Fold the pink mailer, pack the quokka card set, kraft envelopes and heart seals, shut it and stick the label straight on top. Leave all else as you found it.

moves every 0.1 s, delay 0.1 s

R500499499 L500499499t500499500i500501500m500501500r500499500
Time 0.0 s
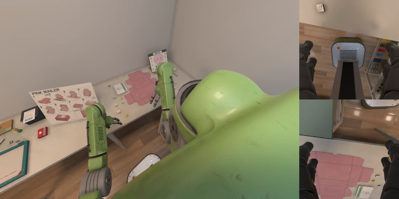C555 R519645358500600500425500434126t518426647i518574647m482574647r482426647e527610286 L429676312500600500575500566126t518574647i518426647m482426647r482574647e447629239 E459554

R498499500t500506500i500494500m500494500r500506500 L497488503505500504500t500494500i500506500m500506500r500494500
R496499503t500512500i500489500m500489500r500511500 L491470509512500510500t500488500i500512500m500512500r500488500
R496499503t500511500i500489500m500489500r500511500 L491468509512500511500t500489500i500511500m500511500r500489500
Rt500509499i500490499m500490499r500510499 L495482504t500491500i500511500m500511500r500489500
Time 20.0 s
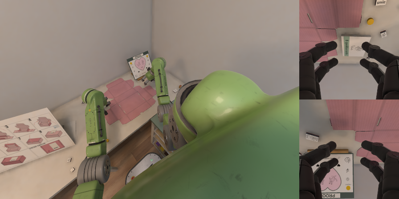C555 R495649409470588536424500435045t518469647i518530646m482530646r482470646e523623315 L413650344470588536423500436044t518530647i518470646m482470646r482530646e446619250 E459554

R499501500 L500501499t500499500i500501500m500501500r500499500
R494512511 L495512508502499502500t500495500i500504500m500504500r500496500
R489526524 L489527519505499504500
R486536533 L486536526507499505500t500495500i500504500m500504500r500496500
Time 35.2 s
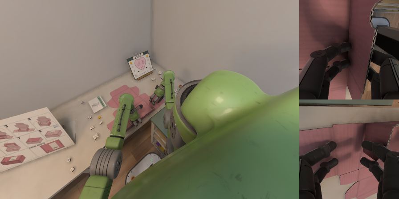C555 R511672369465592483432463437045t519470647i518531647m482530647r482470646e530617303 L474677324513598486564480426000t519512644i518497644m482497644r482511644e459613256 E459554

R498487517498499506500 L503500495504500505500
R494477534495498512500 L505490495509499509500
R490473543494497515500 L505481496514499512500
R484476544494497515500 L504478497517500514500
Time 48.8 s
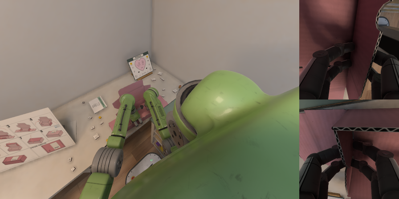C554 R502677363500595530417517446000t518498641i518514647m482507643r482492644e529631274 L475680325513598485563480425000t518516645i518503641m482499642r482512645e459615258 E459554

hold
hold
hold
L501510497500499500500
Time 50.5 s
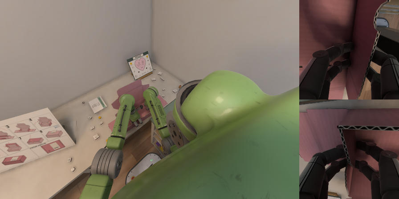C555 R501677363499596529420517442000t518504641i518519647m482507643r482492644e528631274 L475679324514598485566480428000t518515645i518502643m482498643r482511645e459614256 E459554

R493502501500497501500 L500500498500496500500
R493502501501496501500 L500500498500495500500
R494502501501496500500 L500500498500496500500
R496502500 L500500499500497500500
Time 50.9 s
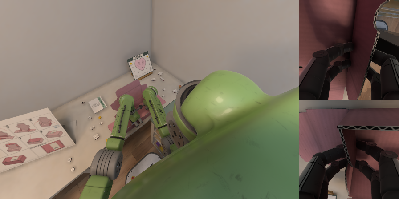C555 R498677364497596529423517438000t518504641i518520647m482507643r482492644e528631275 L475679323515598486570480431000t518515645i518502643m482498643r482511645e459614255 E459554

hold
hold
hold
B499500500
B490500500
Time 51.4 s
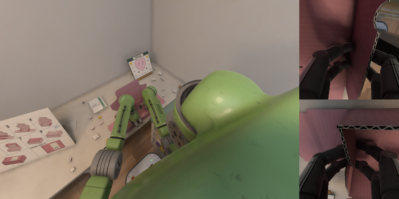C555 R497677365497596529424517437000t518504641i518520647m482507643r482492644e527631276 L475679323514598486571480432000t518515645i518502643m482498643r482511645e459615255 E459554

Rt500509494 L500500499 B476501500
B465501500
B464502499
B473501499
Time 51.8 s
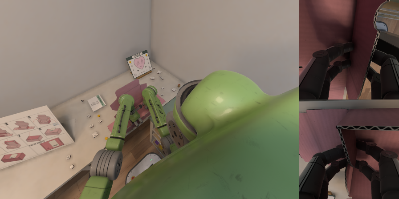C555 R499677364497596529424517437000t518504641i518520647m482507643r482492644e530630273 L476679322515598486571480432000t518515645i518502643m482498643r482511645e461614253 E459554

Li500523483m500527482
hold
hold
hold
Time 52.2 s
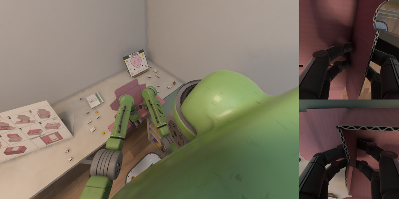C554 R496677366496595530424517437000t519505641i518521647m482507643r482492644e525631279 L473679325514598487571481432000t518515645i518502643m482498643r482511645e456615258 E459555

hold
Ri500499501 L503500495
hold
hold
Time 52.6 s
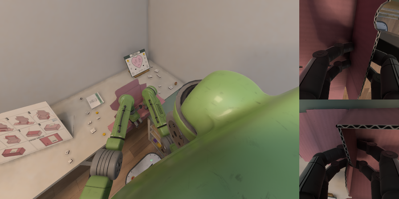C555 R497677365497596529424517437000t519505641i518521647m482507643r482492644e528631276 L475679323514598486571480432000t518515645i518502642m482498643r482511645e459614255 E459554

hold
hold
R499501500500500500500 L499500500500500500500t500484493i500520486m500523485r500474487
R500503499 L500500499t500493498i500509495m500510495r500488496
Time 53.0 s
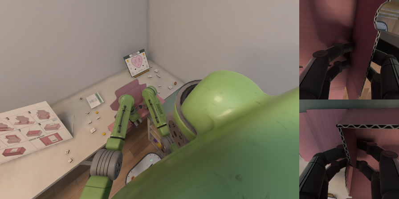C555 R497677365497596529424517437000t519505641i518521647m482507643r482492644e527631276 L475679323514598486571480432000t518515645i518502642m482499643r482511645e459615255 E459554

R500504499 Lt500501500i500499500m500500501r500499500
R501506498 Lt500501500m500499500r500501500
R501507498 Lt500502500i500499500m500498500r500501500
R501508498 L500498499i500499499m500498499r500502499
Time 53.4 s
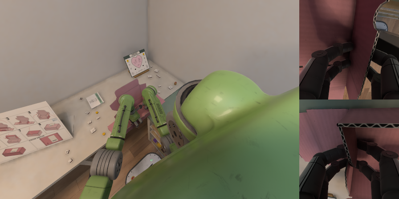C554 R497677365496596529424516437000t519505641i518521647m482507643r482492644e527631277 L475679324514598486571480432001t518517645i518500643m482497644r482513646e459614256 E459554

L499484500t500504500i500495500m500495500r500504500
R501508498 L497468501t500511501i500479502m500479502r500511501
L496458501500501500500t500515501i500472503m500476503r500515501
L496460499501504500500t500511501
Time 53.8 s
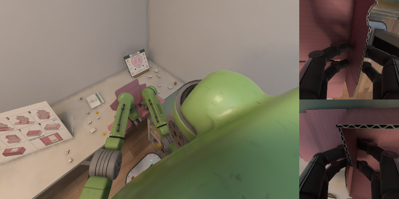C554 R497677366496596529424516437000t519505641i518521646m482507643r482492644e527631277 L474673324514598487571480432014t518522646i518493644m482489644r482518646e458612256 E459554

Rt500508494 L495470493503515502500t500504500i500488501m500490501
Ri500499501 L494482487506528504500t500499500i500495501
L494492483507535504500
Re501501497 L494497482508537504500r500501500e502519477
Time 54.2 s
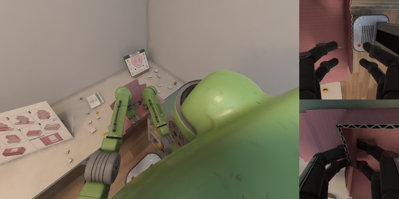C554 R497677366496596529424516437000t519505640i518521646m482507643r482492644e527631277 L472660321509599489556486418045t518532646i518471646m482471646r482530646e459608252 E459554

Re501500497 L494499482508537505500e501522475
L494499482508536505500
L493499481508536504500
L492501478507537504500
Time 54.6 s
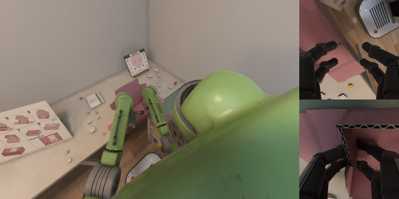C554 R497676366496596529424516437000t519505640i518521646m482507643r482492644e527629277 L469658314500600500507500400045t518531647i518470647m482470646r482530646e459615241 E459554

L490503474508537505500
L488505471508537505500
L488506470508536504500
L488509471507535504500
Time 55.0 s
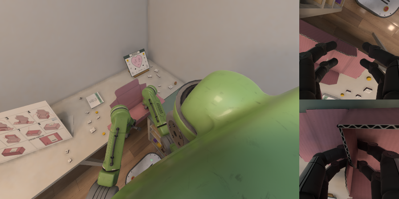C554 R497676366496596529424516437000t519506640i518521646m482507643r482492644e527629277 L465659304497599513455510411045t518531647i518470647m482470646r482530646e457625226 E459554

L489523479504526502500
L491536491500515500500
L488528506498506498500
L484511519498502498500
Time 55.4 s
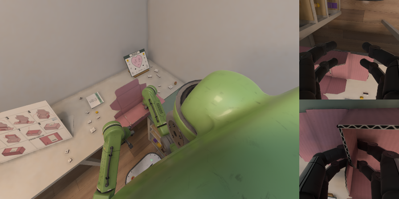C554 R497676366496596529424516437000t519506640i518521646m482507643r482492644e527629278 L461668296501598520426514434045t518531647i518470647m482470646r482530646e455632212 E459554

L482501527499500498500
L483500530500500498500
L488501535501500496500
L496502540503500494500m500499500
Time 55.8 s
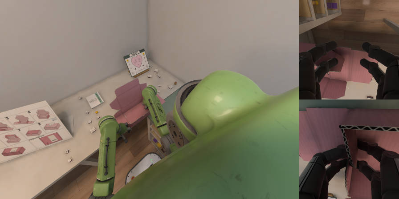C554 R497676366496596529424516437000t519506640i518521646m482506643r482492644e527629277 L454670305504598518425515436045t518531647i518470647m482470646r482530646e454632221 E459554

L510502542505500492500
L524503540507501490500
L535503531508501489500i500493501
L539503520507500491500i500484502
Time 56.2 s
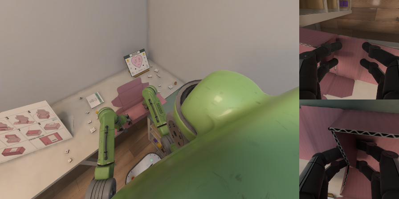C554 R498676366497595530424517437000t519503641i518518645m482506643r482491644e528629277 L457672321515596523426527438032t518531647i518482644m482470646r482530646e453631232 E459554

Ri500500502 L527502507504500495500i500488501
Ri500499502 L508500500i500492501
L485500494
Ri500498501 L468500488501500500500
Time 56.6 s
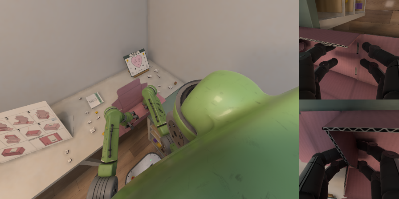C554 R497676366496596529424516436000t519504640i518520646m482506643r482492644e527629277 L467672326524593529429537440047t518531647i518468647m482470646r482530646e453632233 E459554

L461500481502500502500
Ri500497501 L461499478503500503500i500501500
L461498480503500505500i500504499
L460496484502499507500i500505499
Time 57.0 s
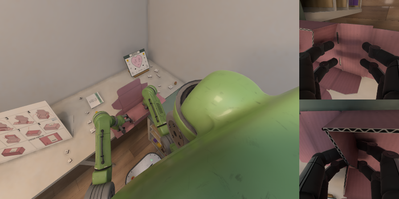C554 R497676366496596529425516436000t518504640i518520645m482506643r482492644e527629277 L453672320522592532428537441050t518531647i518465647m482470646r482530646e451634226 E459554

L459495489502499509500
L461496492502499509500i500502500
L474498495
hold
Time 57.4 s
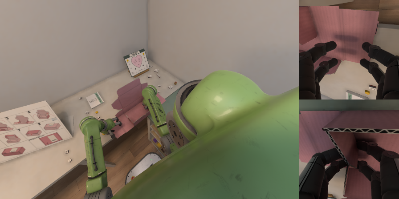C554 R497676366496596529424516437000t518504640i518520645m482506643r482492644e527629277 L436670315512593535425532442046t518531647i518469646m482470646r482530646e450634222 E459554

hold
hold
hold
hold
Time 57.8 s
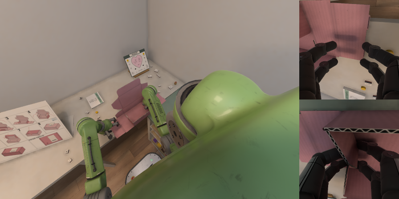C554 R497676366496596529424516437000t518504640i518521646m482506643r482492644e527629277 L434670314511593535425531442045t518531647i518470646m482470646r482530646e450634222 E459554

L501500501
L501500502
hold
hold
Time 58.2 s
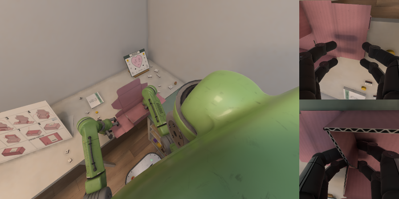C554 R497676366496596529424516437000t518504640i518521646m482506643r482492644e527629277 L434670315510593535425531441045t518531647i518470646m482470646r482530646e450634223 E459554

hold
L490500513501500501500
L480500526502500502500
L475499533502500503500
L476500533503500503500
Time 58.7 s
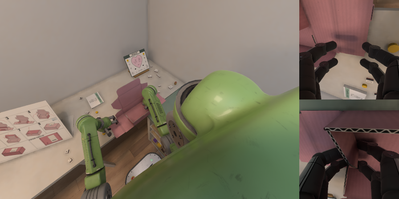C554 R497676366496596529424516437000t518504640i518521646m482506643r482492644e527629277 L430670320509593536425530442045t518531647i518470646m482470646r482530646e448633228 E459554

L475500533
L479501531504500502500
L496503528508502498500
L515507521512503495500
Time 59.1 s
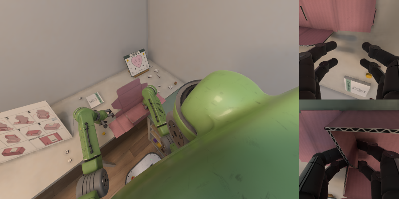C554 R497676366496596529424516437000t519505640i518521646m482506643r482492644e527629277 L420671333507592540424530443045t518531647i518470646m482470646r482530646e443631239 E459554

L525506504511503496500
L527503486509502499500
L528501478507501502500
L531501479505500504500
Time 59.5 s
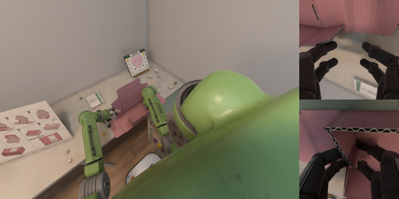C554 R497676365496596528424516437000t519505640i518521646m482506643r482492644e528629277 L428672336513585552423541451045t518531647i518470646m482470646r482530646e446634233 E459554

L536499485502499507500
L538498491500497509500i500499500
L526498496500498507500
hold
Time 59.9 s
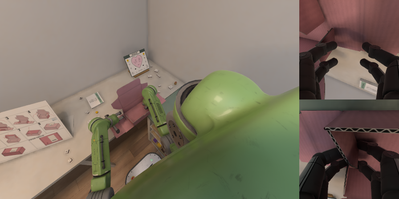C554 R497676366496596529424516437000t518505640i518521646m482506643r482492644e527629277 L441672330504583555421536451045t518531647i518470646m482470646r482530646e452637222 E459554

L501500501
L499501501500500500500
Li500498500
hold
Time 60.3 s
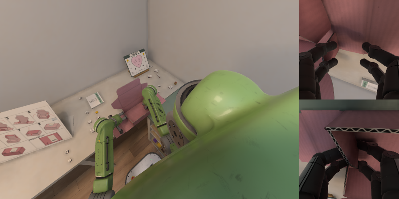C554 R497676366496596529424516437000t519505640i518521646m482506643r482492644e527629277 L444672330501583555420534451045t518531647i518470646m482470646r482530646e453637221 E459554

L503500502
L516499514499499502500
L528499527499499503500i500499501
L529499534
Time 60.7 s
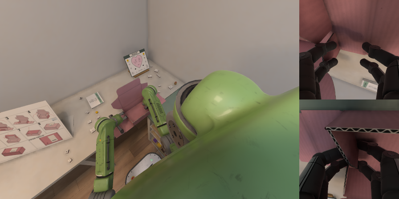C554 R497676366496596529424516437000t519505640i518521646m482506643r482492644e527629277 L446672332500584555420533450046t518531647i518469646m482470646r482530646e453637223 E459554

L522499533500499501500i500501500
L512499521
L504498506m500497501
L494493490
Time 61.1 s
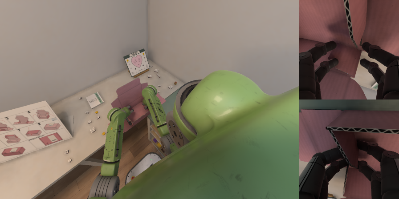C554 R497676366496596529424516437000t519505640i518521646m482506643r482492644e527629277 L455672343497584555420531449046t518531647i518469647m482471646r482530646e455634234 E459554

L487484480499500499500m500498501
L484477473497501497500
L485473471495501495500
L483481465495501493500m500501500
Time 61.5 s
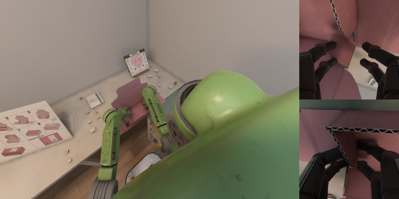C554 R497676366496596529424516437000t519505640i518521646m482506643r482492644e527629277 L451666337499585553420531449045t518531647i518469647m482468647r482530646e454634230 E459554

L482493458497501492500
L492503452498502489500m500501499e500506461
L505506451499503487500e505506457
L516507452499503486500e508503456
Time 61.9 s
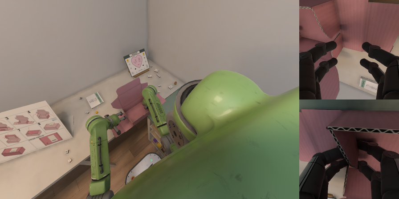C554 R497676366496596529424516437000t519505640i518521646m482506643r482492644e527629277 L446661320510586550423539449045t518531647i518469647m482469647r482530646e453634219 E459554

L521508454500503485500e511500456
L519514456500503487500e514499456
L514518460500503490500e515498460
L508514475500502494500e511498475
